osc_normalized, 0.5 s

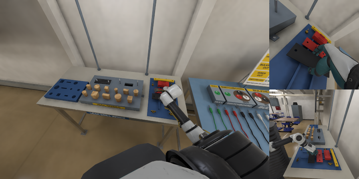R 428 -443 14, 0 0 -100, 85 -53 0, 52, tips 15 15 124, 23 82 126, 6 82 125, -10 42 57, -22 42 52. Base. Head -23 49. Camera 63 -35 672, 61 -25 -75, -39 -92 0

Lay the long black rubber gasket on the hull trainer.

[0.137, 0.123, 0.505, 0.000, 0.000, 0.000, 0.22, 0.000, 0.000, 0.000, 0.000, 0.000, 0.000, 0.000, 0.000, 0.000, 0.000, 0.000, 0.000, 0.000, 0.000, 0.000, 0.000, 0.000, 0.000, 0.000, 0.000]
